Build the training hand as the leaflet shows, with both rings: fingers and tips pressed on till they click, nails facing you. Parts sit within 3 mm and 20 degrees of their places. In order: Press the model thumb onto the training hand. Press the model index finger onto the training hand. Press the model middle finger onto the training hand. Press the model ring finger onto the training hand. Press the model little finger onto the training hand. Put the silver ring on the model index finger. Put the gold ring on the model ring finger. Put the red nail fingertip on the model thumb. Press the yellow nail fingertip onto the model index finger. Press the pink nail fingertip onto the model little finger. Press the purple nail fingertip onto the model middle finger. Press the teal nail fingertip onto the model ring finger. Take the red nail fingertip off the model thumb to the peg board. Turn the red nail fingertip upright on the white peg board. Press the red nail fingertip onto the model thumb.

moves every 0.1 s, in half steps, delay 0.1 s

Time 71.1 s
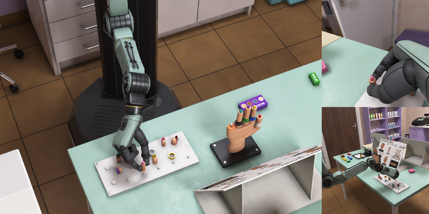C552 R486872476543576452426500433000t519542648i522570650m508552578r487550570e463844609

hold
Rm500501499r500502499
hold
R502492500
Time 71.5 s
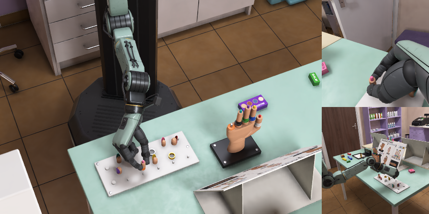C552 R486871476543576452426500433001t519542648i522570650m508554576r487551568e463844609

R508478502
R518468505
R528462508
R537460510500494500500
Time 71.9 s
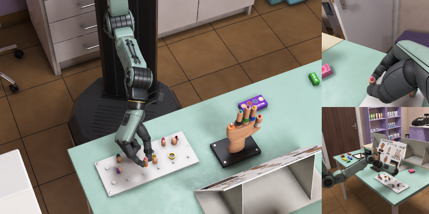C552 R490864477543576452426500433001t519542648i522570650m508554576r487552567e464844608

R545460513500486500500
R551458515502478500500
R557458515502470500500
R561458516500466500500t503512496
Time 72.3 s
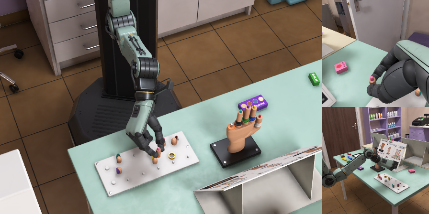C552 R500856480548577458435500424001t519542648i522570650m508554576r487552567e465843607

R563460516500464498500
R565460516500464498500
R565462518500464500500
R565464518500464500500
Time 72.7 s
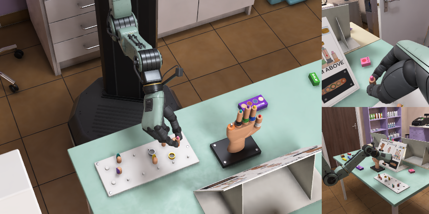C552 R515847485558577472457500410001t520542648i522570650m508554576r487552567e467842604

R567464516500464498500
R569468516500464498500
R569470516500466500500
R567472518500466500500
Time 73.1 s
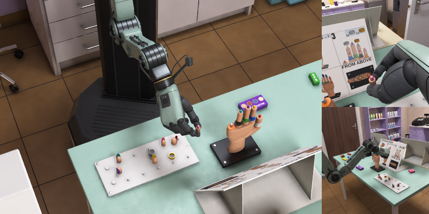C552 R530840489563577489483500401001t520542648i522570650m508554576r487552567e470840598

R565474516502468498500
R561480516502472498500
R555484513500478498500
R551490513500484500500
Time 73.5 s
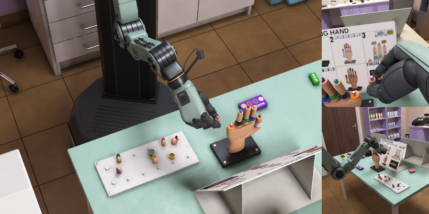C552 R545835494564577504505500400001t520542648i522570650m508554576r487552567e474837591

R547492513500490500500
R539502512
R527512510
R518518507
